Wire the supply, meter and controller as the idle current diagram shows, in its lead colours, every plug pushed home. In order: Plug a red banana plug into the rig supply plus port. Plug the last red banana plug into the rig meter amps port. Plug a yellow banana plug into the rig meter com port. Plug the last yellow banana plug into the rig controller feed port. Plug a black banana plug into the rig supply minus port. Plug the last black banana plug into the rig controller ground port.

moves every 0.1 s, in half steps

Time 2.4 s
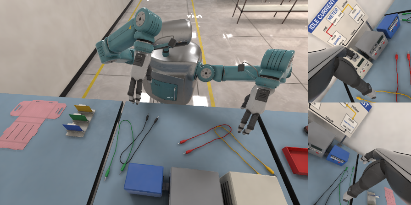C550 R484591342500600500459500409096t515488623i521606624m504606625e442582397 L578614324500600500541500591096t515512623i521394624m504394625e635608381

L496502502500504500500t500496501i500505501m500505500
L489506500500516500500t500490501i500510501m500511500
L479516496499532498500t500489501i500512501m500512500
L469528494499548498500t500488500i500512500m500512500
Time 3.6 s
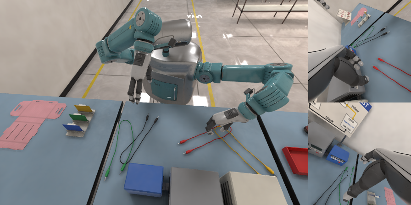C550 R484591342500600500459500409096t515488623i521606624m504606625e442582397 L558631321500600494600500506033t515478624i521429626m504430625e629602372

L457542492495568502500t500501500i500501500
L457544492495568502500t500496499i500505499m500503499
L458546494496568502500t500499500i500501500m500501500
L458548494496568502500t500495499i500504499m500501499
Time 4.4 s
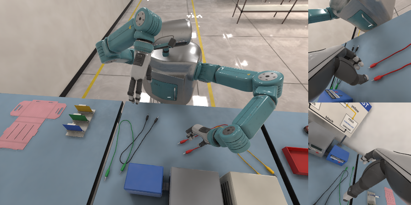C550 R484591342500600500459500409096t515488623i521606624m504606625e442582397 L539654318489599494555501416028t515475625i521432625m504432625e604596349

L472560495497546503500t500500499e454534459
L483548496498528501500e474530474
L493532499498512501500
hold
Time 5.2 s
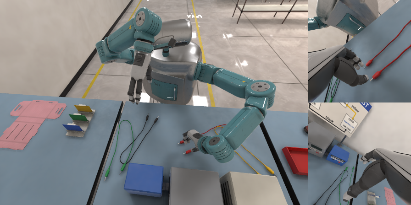C550 R484591342500600500459500409096t515488623i521606624m504606625e441582397 L535663317487599495538500407028t515475624i521432625m504432625e597602342

L503506501
L504516500
L506530499500498500500
L506544499
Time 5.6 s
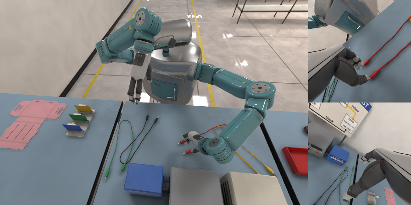C550 R484591342500600500459500409096t515488623i521606624m504606625e441582397 L536667317487599495539500408028t515475624i521432625m504432625e598604342

L506552499
L504550500
L502540499
L500526500
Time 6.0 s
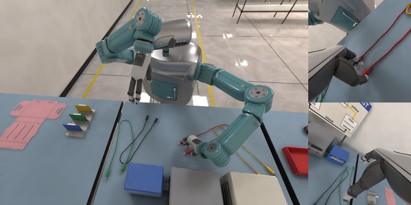C550 R484591342500600500459500409096t515488623i521606624m504606625e441582397 L537677317487599495539500408028t515475624i521432625m504432625e598608341

L500514500
hold
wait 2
L500502500
L500504500
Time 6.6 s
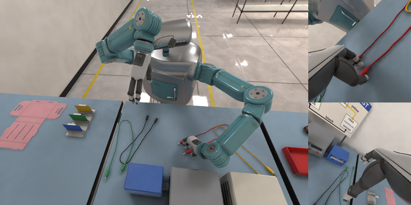C550 R484591342500600500459500409096t515488623i521606624m504606625e442582397 L537678317487599495539500408028t515475624i521432625m504432625e598609341

L500508500
L500508500
L500508500
L500510500
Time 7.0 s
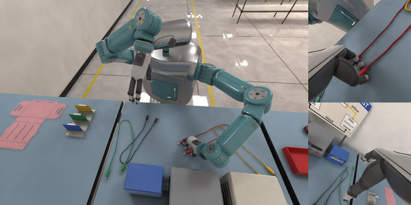C550 R484591342500600500459500409096t515488623i521606624m504606625e442582397 L537679317487599495539500408028t515475624i521433625m504432625e598609341

L500500500
Li500498501
hold
hold
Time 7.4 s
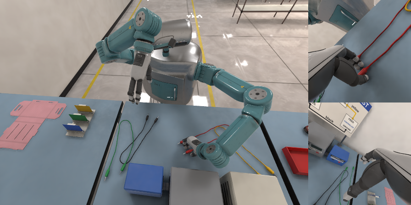C550 R484591342500600500459500409096t515488623i521606624m504606625e441582397 L537679317487599495539500408028t515475624i521432625m504432625e598609341

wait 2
L501502497t500497500i500504500m500503500
L504502498t500496501i500505500m500504501
Li500506500
L502502499t500496500i500506500m500505500
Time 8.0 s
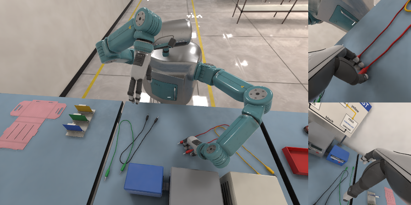C550 R484591342500600500459500409096t515488623i521606624m504606625e441582397 L537679317487599495539500408021t515472625i521435626m504435626e598609341

Lt500495500i500506500m500506500
Lt500494500i500507500m500506500
Li500507500m500505500
Lt500495500i500507500m500506500
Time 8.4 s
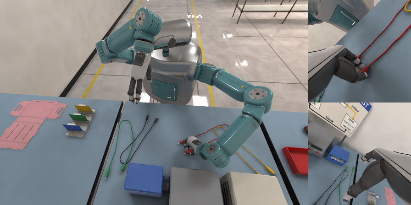C550 R484591342500600500459500409096t515488623i521606624m504606625e441582397 L537679317487599495539500408011t515467625i521441626m504441626e598609341

Lt500495498i500505498m500502499
L501500497t501486496i500510496m500504498
L501488497500498500500t502478491i499514493m500506496
L502466499t502475490i499515493m500507496
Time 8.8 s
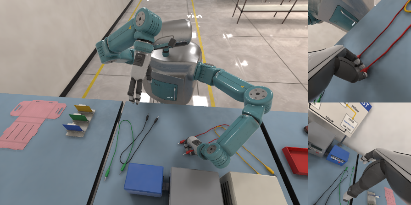C550 R484591342500600500459500409096t515488623i521606624m504606625e441582397 L537678317487599495539500408008t515466625i521444626m504442625e598609341

L512434501500492500500i499516493m500508496
L526412500500484500500
L554412498500470500500
L578426499500456500500
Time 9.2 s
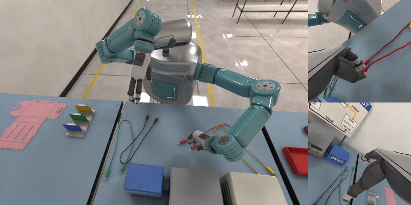C550 R484591342500600500459500409096t515488623i521606624m504606625e441582397 L543662316488599493551500414007t515465624i523444626m504442625e606604347

L593454498502444499500
L600482498502440499500
L601502495502440499500
L599514492501440497500
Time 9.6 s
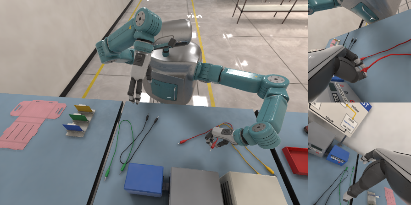C550 R484591342500600500459500409096t515488623i521606624m504606625e441582397 L564656316491599489582501443007t515465624i523444626m504442625e625612362

L596524484501442497500
L591532473500444500500
L574540454500452500500
L552544444499466498500t503476490
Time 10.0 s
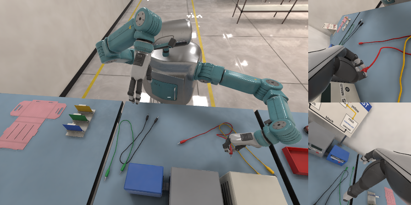C550 R484591342500600500459500409096t515488623i521606624m504606625e441582397 L582661311496599487597501476007t515465624i523444626m504442625e633627372

L527536453499482498500
L508524468499492498500
L499510483
hold
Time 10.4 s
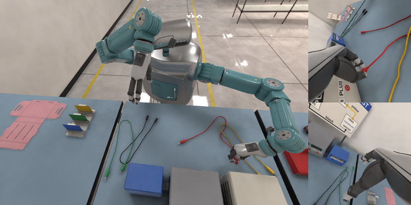C550 R484591342500600500459500409096t515488623i521606624m504606625e441582397 L587668302498599487599500489007t515465624i523444626m504442625e632624369

hold
L500500500
L499500498
L499500487t504476491i497517493m501509496
L498500477500498500500
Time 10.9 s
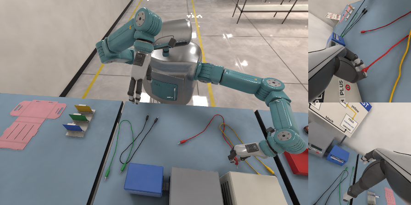C550 R484591342500600500459500409096t515488623i521606624m504606625e442582397 L587668301498599486599500488007t516465624i523444626m504442625e631622369

L495500469
L495500469
L496500471
L498500475
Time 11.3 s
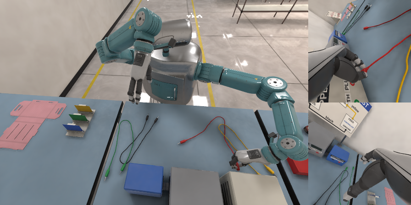C550 R484591342500600500459500409096t515488623i521606624m504606625e442582397 L586668295498599487599500489007t516466625i523444626m504443625e627616363

L497500479
L499500483
L498500486
L498500486
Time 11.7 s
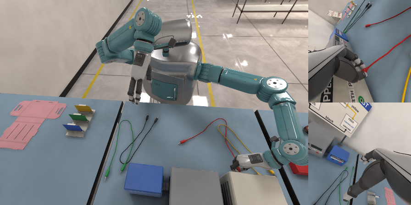C550 R484591342500600500459500409096t515488623i521606624m504606625e442582397 L586668291498599487599500489007t516466625i523444626m504443625e624614360

hold
L498500496
hold
hold
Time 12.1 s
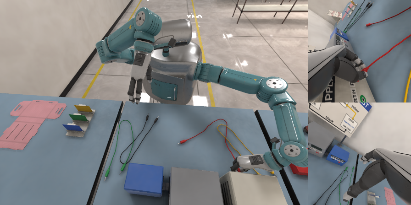C550 R484591342500600500459500409096t515488623i521606624m504606625e442582397 L585668290498599487599500489007t517466625i524444626m504443625e623613359

L500500491t504467484i496523489m501510495
L500500485500502500500t504465483i496524488m501511495
L501502482500506500500t504464483
L504502483500508500500t504465483
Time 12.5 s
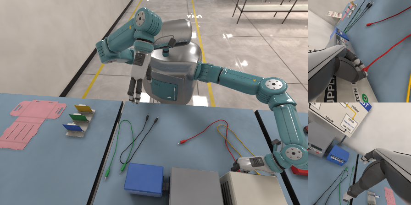C550 R484591342500600500459500409096t515488623i521606624m504606625e441582397 L585668288498599487599500487006t518465624i521443626m505443625e621612356

L503500481497506499500
L500502480497504499500
L502502479
L502502479
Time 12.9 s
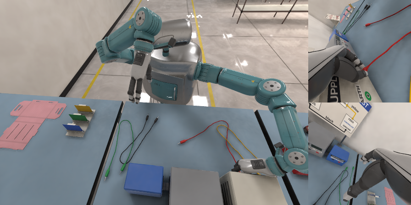C550 R484591342500600500459500409096t515488623i521606624m504606625e441582397 L585668287498599487599500483006t519464624i521443626m506443625e618612353

L501502482t501466483m499511495
hold
L500502489497492499500
L500502496497488499500
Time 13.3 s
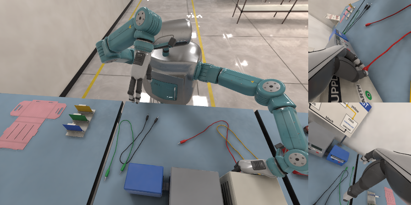C550 R484591343500600500459500409096t515488623i521606624m504606625e442582397 L585668286498599488599500484006t520464624i521443626m505443625e617611353

L498500496
L499500494498496501500
hold
L499502494
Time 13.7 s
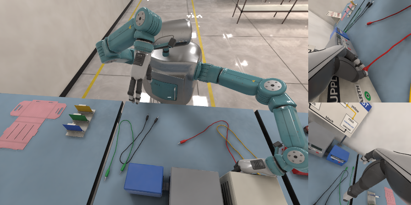C550 R484591342500600500459500409096t515488623i521606624m504606625e441582397 L585668286499599487599500487006t519464624i521443626m504443625e619612355

hold
Lt500474489i499519492m500509496
L500500496t500491497i500507498m500503499
L499500498t500501500i500499500m500499500
L499502498t500501500i500499500m500499500
Lt500501500i500498500m500498500
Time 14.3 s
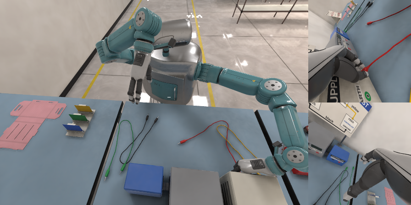C550 R484591342500600500459500409096t515488623i521606624m504606625e441582397 L585668286498599486599500488010t519467625i521442626m504442626e619612355

L501502502t500501500i500498500m500497500
L502498504t499504499i500494499m500494499
L501478508t497510499i500490499m500490499
L501454517t497508500i500492500m500492500
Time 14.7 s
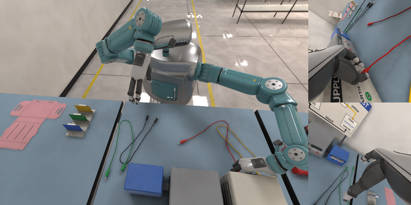C550 R484591342500600500459500409096t515488623i521606624m504606625e441582397 L585665287499599486599500488024t518473624i521434625m504434625e620611356

L498434549500504500500t497504500i500495500m500496500
L489428579500512500500i500499500
L456444589500530500500
L423466584502546499500
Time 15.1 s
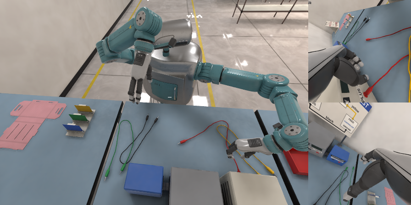C550 R484591342500600500459500409096t515488623i521606624m504606625e442582397 L579652303497599486596499473028t516475624i521432625m504432625e628613365

L403482573503556501500t499500500
L398486567503558501500
L395492564503560501500
L393496560503560501500
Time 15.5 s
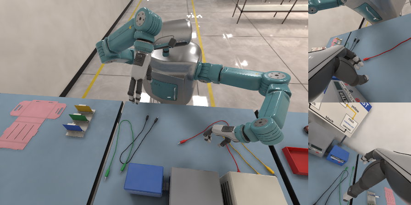C550 R484591342500600500459500409096t515488623i521606624m504606625e442582397 L557650317492599489577499436028t515475624i521432625m504432625e622606360

L392504558501560502500
L394514557501558502500
L404532551501552502500
L420550542501544502500
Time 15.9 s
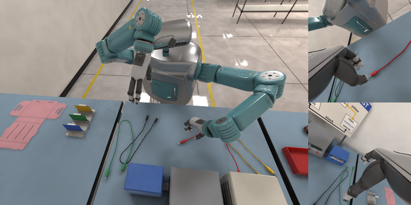C550 R484591342500600500459500409096t515488623i521606624m504606625e442582397 L538653327488599493550499413028t515475624i521432625m504432625e608597350

L450552526501528502500
L479542511501512502500
L495522504
hold
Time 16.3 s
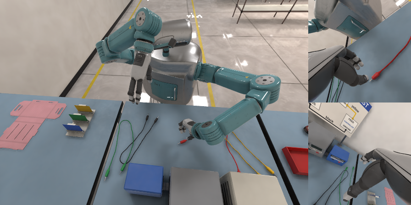C550 R484591342500600500459500409096t515488623i521606624m504606625e442582397 L532661331487599495538500407028t515475624i521432625m504432625e601598346

L500502500500500500500
hold
hold
hold
L500512500
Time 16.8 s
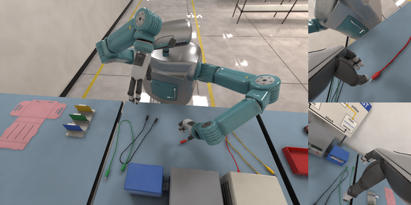C550 R484591342500600500459500409096t515488623i521606624m504606625e442582397 L532661331487599495538500407028t515475624i521432625m504432625e601598346

L502528499
L502544499
L500554500500498500500
L500556500
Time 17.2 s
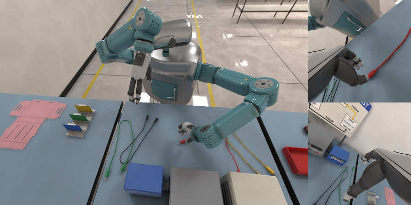C550 R484591342500600500459500409096t515488623i521606624m504606625e441582397 L532668331487599495538500407028t515475624i521432625m504432625e601602344

L500548500
L500534500
L499520498
L500510500
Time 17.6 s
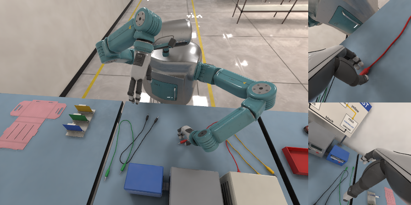C550 R484591342500600500459500409096t515488623i521606624m504606625e441582397 L532678331487599495538500408028t515475624i521432625m504432625e600605343

hold
hold
hold
L499502498t500496500i500505500m500504500
L499504498
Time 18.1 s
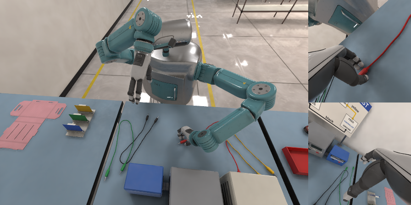C550 R484591342500600500459500409096t515488623i521606624m504606625e442582397 L532678331487599495538500408025t515473624i521434625m504433625e600605343

L500504500t500496500i500505500m500504500
Lt500496500i500505500m500504500
Lt500496500i500505500m500504500
Li500505500m500504500
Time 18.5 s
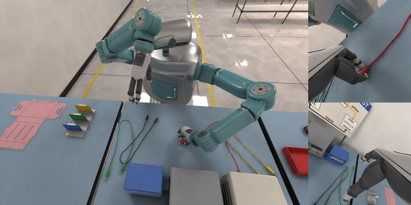C550 R484591342500600500459500409096t515488623i521606624m504606625e442582397 L532679331487599495538500408015t515469624i521440626m504438625e600605343

Lt500496500i500506500m500504500
Lt500496500i500506500m500504500
Lt500501500i500501499m500504500
L500498500i500500499m500505500
